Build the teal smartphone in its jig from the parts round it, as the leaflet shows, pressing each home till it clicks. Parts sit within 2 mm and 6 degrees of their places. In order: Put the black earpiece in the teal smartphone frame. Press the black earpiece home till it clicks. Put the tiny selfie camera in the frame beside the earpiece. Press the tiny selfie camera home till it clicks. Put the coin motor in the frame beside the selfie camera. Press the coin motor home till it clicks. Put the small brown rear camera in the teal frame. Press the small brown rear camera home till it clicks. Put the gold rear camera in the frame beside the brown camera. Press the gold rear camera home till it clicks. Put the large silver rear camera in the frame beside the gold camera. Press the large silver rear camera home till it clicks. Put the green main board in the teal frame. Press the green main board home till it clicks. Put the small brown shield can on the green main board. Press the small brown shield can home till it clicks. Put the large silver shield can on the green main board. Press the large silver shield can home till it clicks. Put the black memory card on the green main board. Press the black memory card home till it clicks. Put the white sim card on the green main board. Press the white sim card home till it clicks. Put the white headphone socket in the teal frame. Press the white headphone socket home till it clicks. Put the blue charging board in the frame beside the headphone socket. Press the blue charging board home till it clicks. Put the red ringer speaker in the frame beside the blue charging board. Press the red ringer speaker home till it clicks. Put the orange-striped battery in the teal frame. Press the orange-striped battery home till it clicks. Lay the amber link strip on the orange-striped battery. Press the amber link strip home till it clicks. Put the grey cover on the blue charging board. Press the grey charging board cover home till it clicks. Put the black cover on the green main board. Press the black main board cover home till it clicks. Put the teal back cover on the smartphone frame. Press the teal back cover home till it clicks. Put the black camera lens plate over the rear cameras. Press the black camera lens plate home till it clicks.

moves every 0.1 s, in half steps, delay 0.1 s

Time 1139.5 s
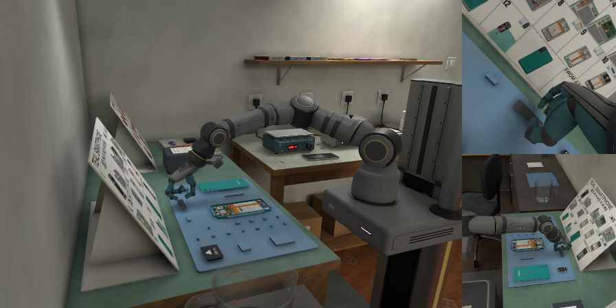C518 R465610476501600500405501467011t514522591i515556592m505536563e560550519

hold
hold
R499506499500502500500e499508501
R500514497499504501500
R499518496
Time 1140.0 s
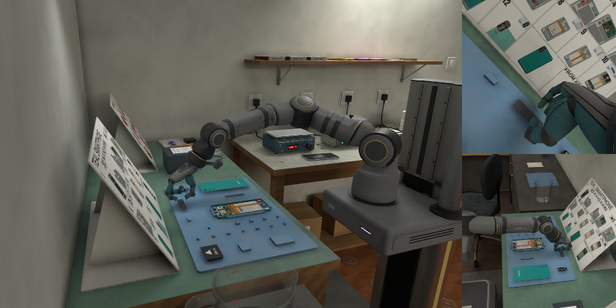C518 R465610476500600500405501468011t514522591i515556592m505536563e560550518

R500518497500504500500
R501514499
R501512499
hold
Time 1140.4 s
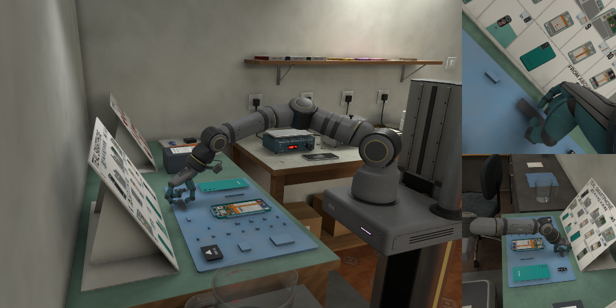C518 R465613476500600500405500470011t514522591i515556592m505536563e559551518

hold
hold
hold
Rt500505500i500495500
hold
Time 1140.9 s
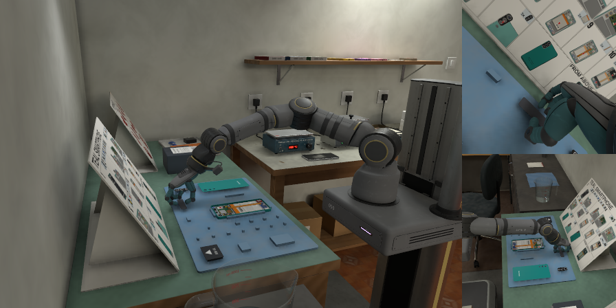C518 R465614476500600500405500470011t514522591i515556592m505536563e559551518

Ri500495500
Ri501495500
Rt500498499i500498499
Rt500500498i500497498m500500498
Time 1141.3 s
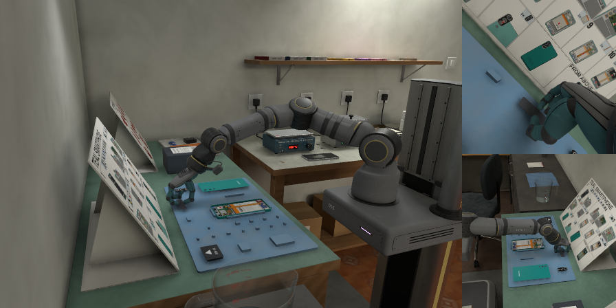C518 R465613476500600500405500470006t514525591i515552592m505536563e559551518

Ri500498498m500500497
R500498500t501504499i501498499
R500496500t501503499m500500497
R500492500m500500497
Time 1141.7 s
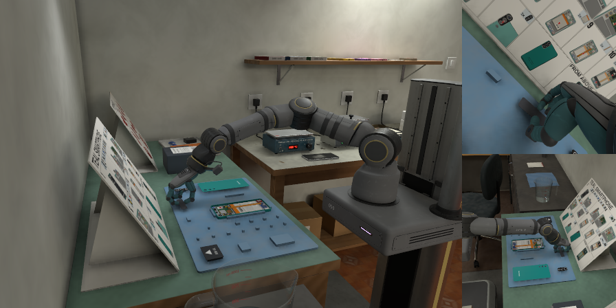C518 R465614476500600500405500470006t514525590i515551591m505536560e559551518

R500490500i500497499
R500486500
R500484500
R500480500
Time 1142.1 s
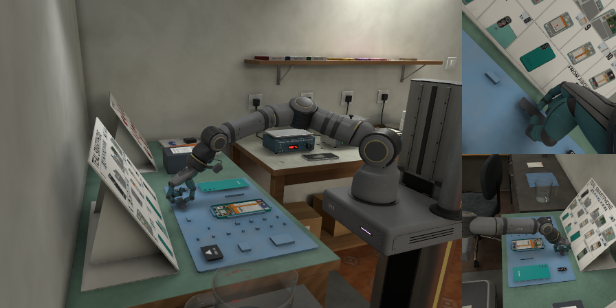C518 R465612476500600500405500470006t515525590i515551592m505536557e559551518

R500480500
hold
hold
hold
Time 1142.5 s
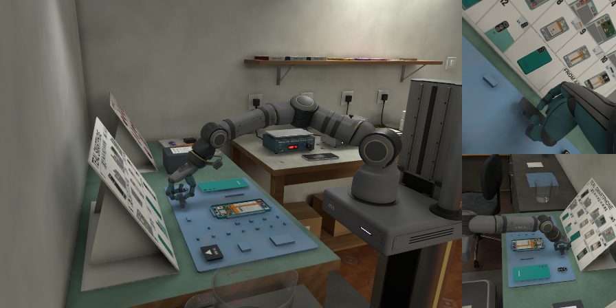C518 R465609476500600500405500470006t515525590i515551592m505536557e560549518

hold
R518492501
R540486500
R569482501e547454538
R592486501e561444544
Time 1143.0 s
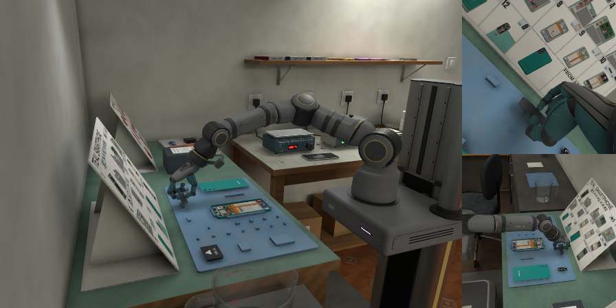C518 R467608476500600500405500470006t515525590i515551592m505536557e561547519

R607492503e571440542
R613496503
R615500501499500499500
R615500501
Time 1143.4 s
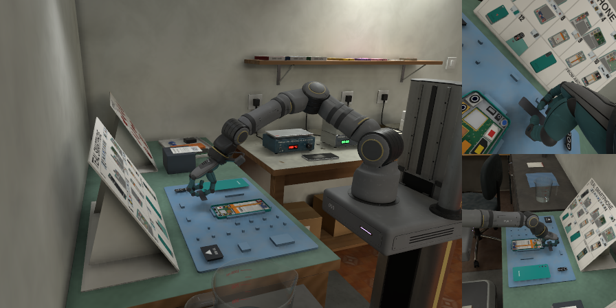C518 R483606476499600500405500470006t515525590i515551592m505536557e571538526

R616502500e579440511
R616502503e582444506
R615502501e585446500
R615502501e586450493
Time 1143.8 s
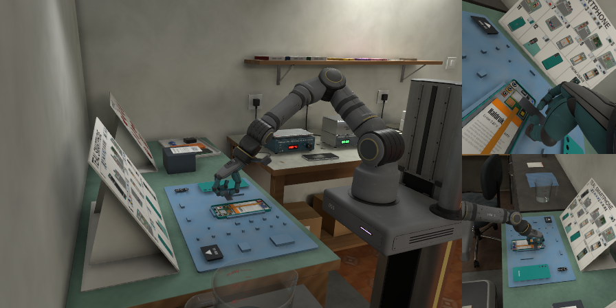C518 R501606476499600500405499470006t515525590i515551592m505536557e584528528

R609512501e578456487
R598522501e566462484
R576526500e545474486
R555524499e530484490
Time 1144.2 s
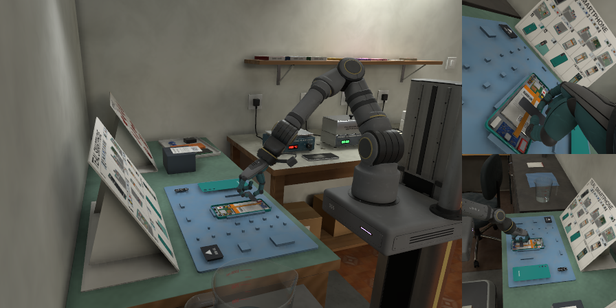C518 R519608477499600500405499470006t515525590i515551592m505536557e597520526

R533516499t499502499i501496498m500501499
hold
hold
hold
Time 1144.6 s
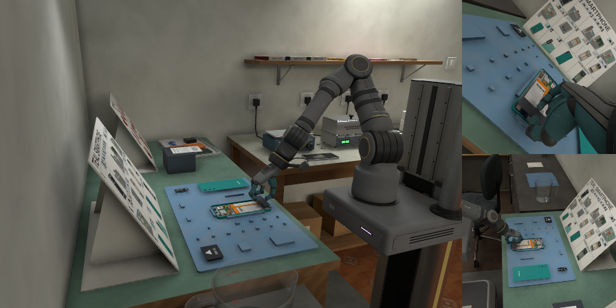C518 R526611477500600500405500470006t515525590i515551592m505537557e601518525

hold
R497506500500502494500
R497510500500504492500
R497514500
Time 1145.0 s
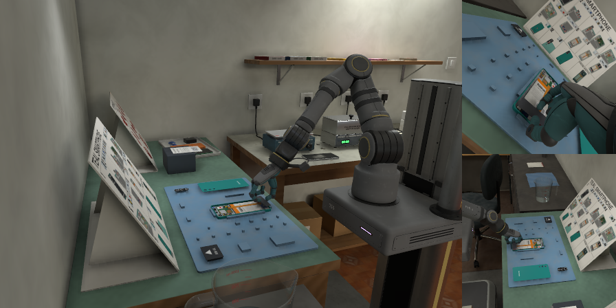C518 R526611477500600500405500470006t514525590i515551592m505537556e601518525

R497512500
R500510500
hold
R500502500t501502499
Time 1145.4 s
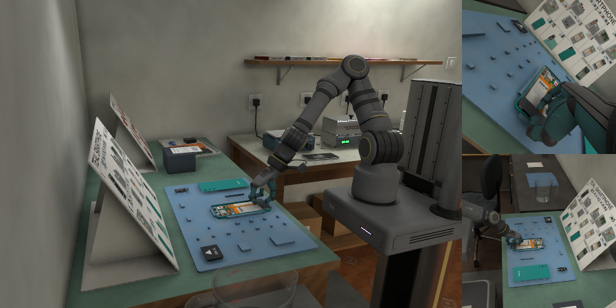C518 R526613477504600500404503472006t514525590i516550591m505537556e599518524

Ri500498499
hold
hold
Rm500500501
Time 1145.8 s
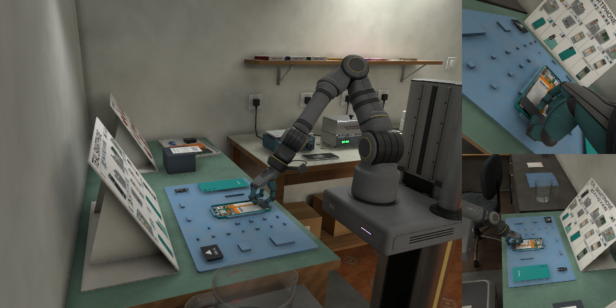C518 R526613477504600500404503472006t515525590i515550591m505537556e599518524

Rt500500499i500501500m500499503
Rt500498500i500504500m500500505
Ri499505501m500499504
Rt500498501m500500503
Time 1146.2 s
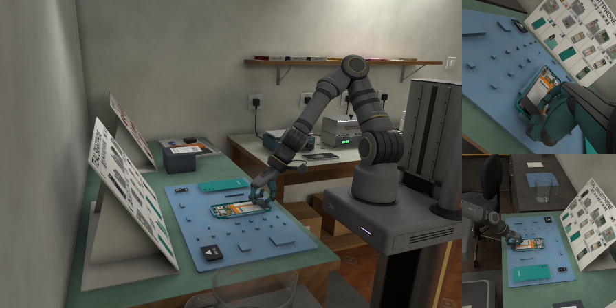C518 R526613477504600500404503472006t515525590i515551591m505537559e599518524

Rm500500502
R497494500i500501500
R497484500
R504478504500498500500
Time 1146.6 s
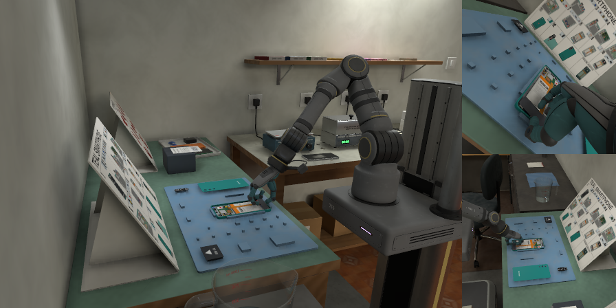C518 R526613477504600500404504472010t515523590i514555592m505537562e599518524

R516480513501496499500
R523486517503494497500
R525492517503492497500
R518496513
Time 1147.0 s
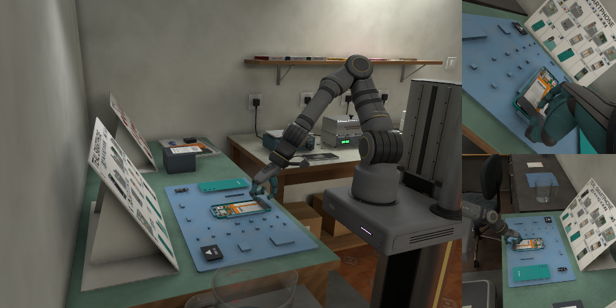C518 R528610478504600501405504470010t515523591i515556592m505537562e603518526

hold
hold
hold
hold
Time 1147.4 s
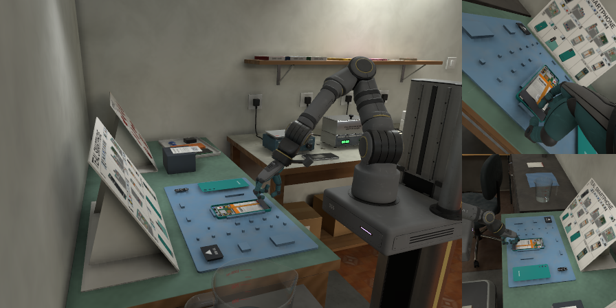C518 R530610480505600501406505468010t515523591i515556592m505537562e606519528

R497500497500480500500t499495501i499505500
R496500496499458501500
R492502494497430503500t499495500
R490502493497408503500t500498499
R489502492496394504500
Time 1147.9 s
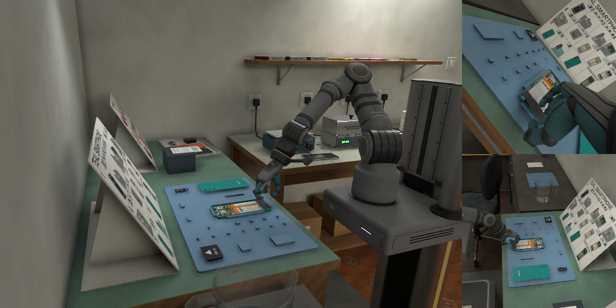C518 R530610479504600502413504452017t514519591i514560592m505537562e605527536

R490504490496388504500
R491504489494384503500e436646538
R491504489494386503500e424620511
R490502490496390501500e415592492
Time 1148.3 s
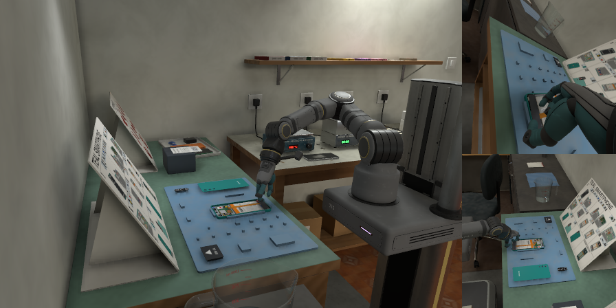C518 R528610478501600501454502411018t514518590i514561592m505537562e599552548

R490502490496402501500
R493502493497422500500
R494502494497444500500
R497508497499466499500
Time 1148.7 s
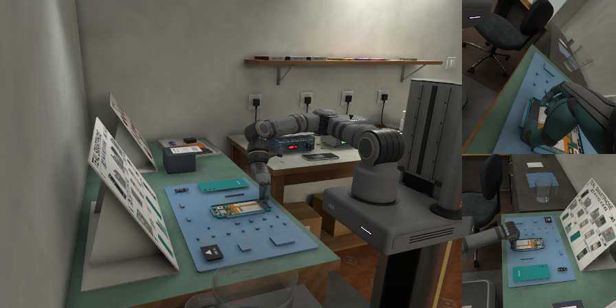C518 R527611477500600499509499400018t514518590i514561592m505537562e586564547

R499512499
R499516499
R499514499
hold
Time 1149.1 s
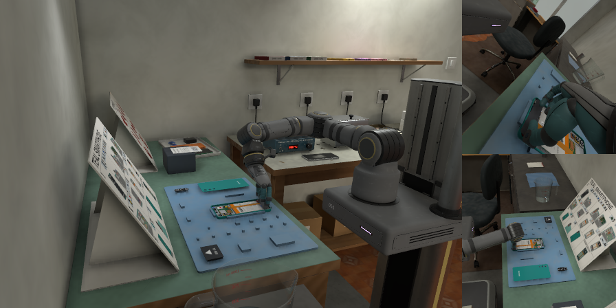C518 R526612476501600498524498403018t514518590i514561592m505537562e582566545

hold
R500502500500496500500
R500502500500490500500
R500502500500484500500
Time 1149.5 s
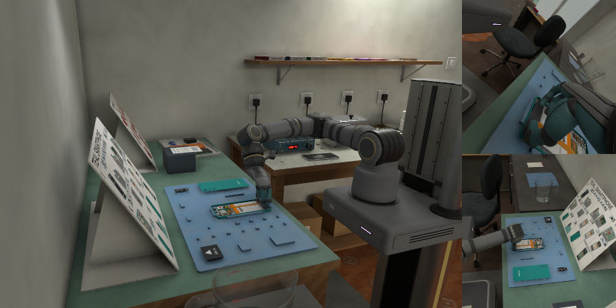C518 R526613476501600498524498403018t514518590i514561591m505537562e582567544

R500502500500482500500t500500501
hold
hold
hold
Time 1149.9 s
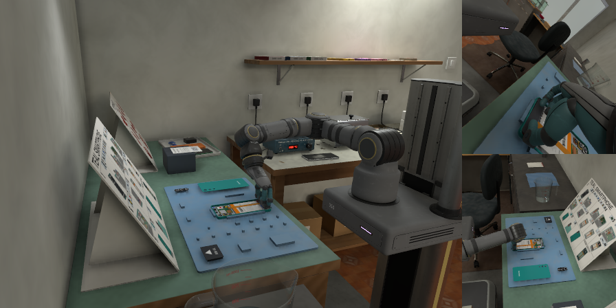C518 R527613476501600498532498405018t514518590i514561591m505537562e580567543

hold
R497502500500496500500
R497502500500494500500t499499501
hold
hold
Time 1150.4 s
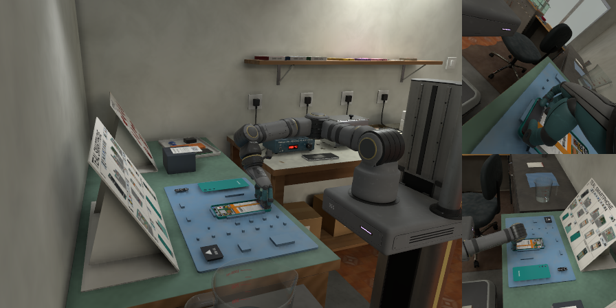C518 R526613476501600498534498406017t514518591i514561592m505537562e579567543

R500506500
R500510500t499499500
R500514500
R499518499
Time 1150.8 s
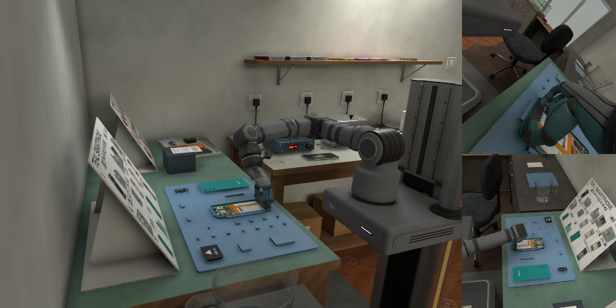C518 R526613476501600498535498406018t514518590i514561591m505537562e579567543

R499520499
R499522499
hold
Rt500499502
Rt500502501i500498501
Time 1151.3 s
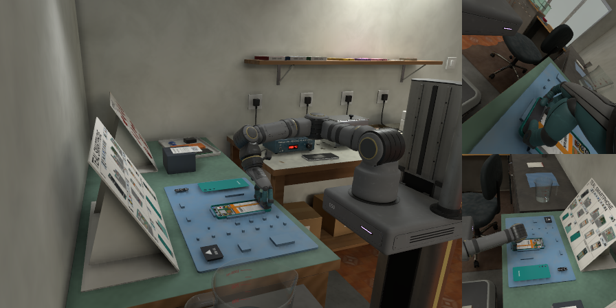C518 R526614476501600498535498406018t514518589i514561590m505537562e579567543

Rt501506500i501495500m500500497
Rt501510499i501491498
Ri501491498
Ri501494500m500500497
Rt501504501i500500501
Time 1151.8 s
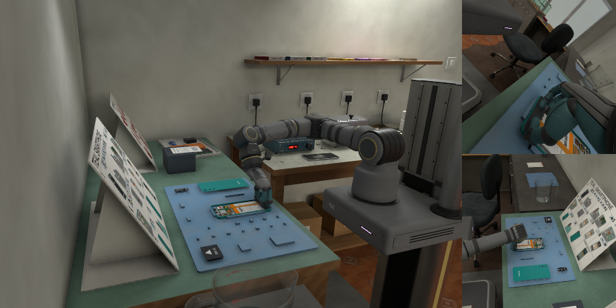C518 R526614477501600499535498406010t514522588i515553588m505537560e579567543

R500506497t500501502i499502502e501512501
R500486500t500494504i499509504m500500501
R491466489500500500500t499488505i497516505m500500504
R477450466500500503500t499485504i498517504m500500505
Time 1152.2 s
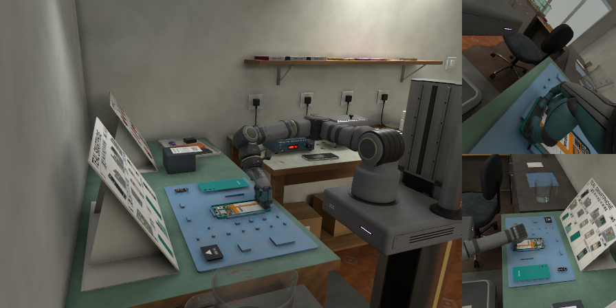C518 R526613476501600498535498406012t514522589i514557591m505537558e579568543

R459450434499502504500t499488502
R442466400497502508500
R431482377497502511500e415494424
R423494364496502513500
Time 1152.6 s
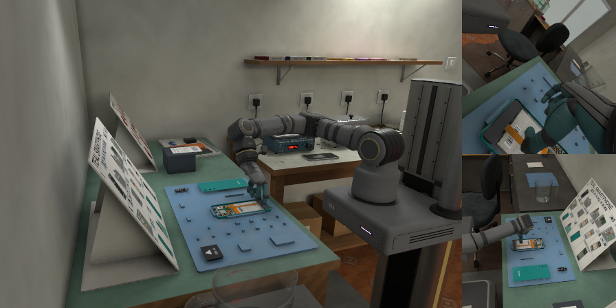C518 R520606466499600498535499406033t513508593i513571593m505537562e572564538

R421498362496502513500
R419500360496502513500
R419500360497504514500
R421500359497504514500
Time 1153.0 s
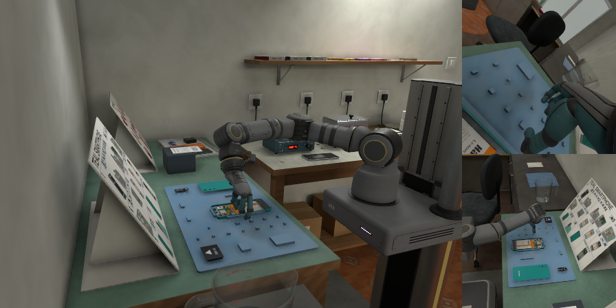C518 R507606444493600496534499406034t513507593i513571593m505537563e559564523

R423504364497504514500
R429510373496502513500
R439514394496502513500
R453518419
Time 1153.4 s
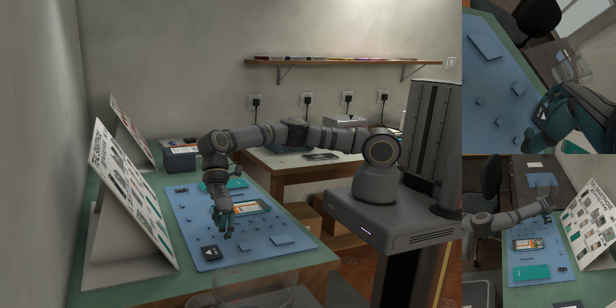C518 R495607422486599495533500406034t513507593i513572593m505537563e550564501

R469516449499502507500
R483510472
hold
hold
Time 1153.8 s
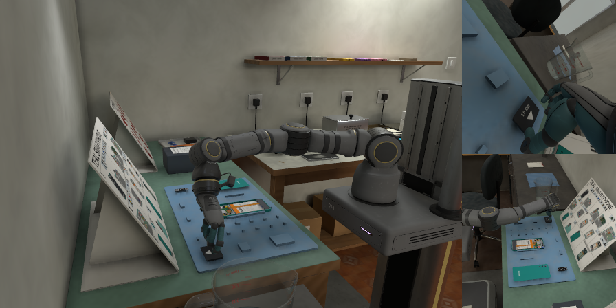C518 R490609414483598494532500405034t513507593i513572593m505537563e548565488

hold
hold
R503508503
R507516504499500501500e499512516
R507520504e499514516
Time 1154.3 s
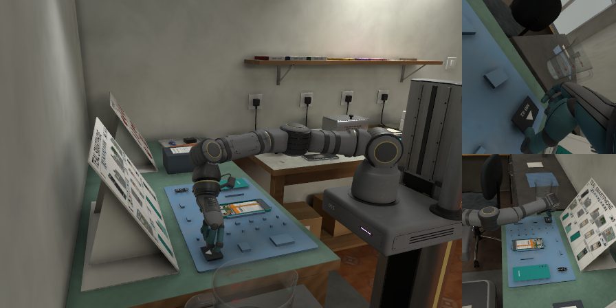C518 R490610413483598494532500405034t513507593i513572593m505537563e548565488

R506520503e500516514
R501514501
R500510500
R499508501
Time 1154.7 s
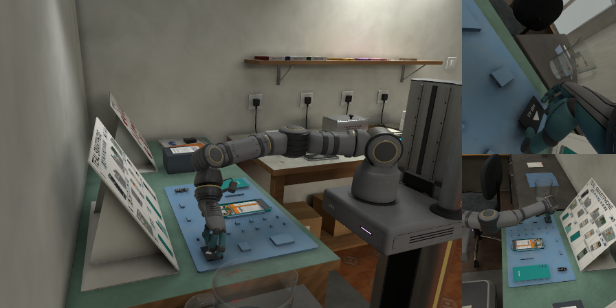C518 R490613414482598493532500405034t513507593i513572593m505537563e548567490

hold
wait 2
Rt500502499i500497498
Rt500505498i500495498
hold
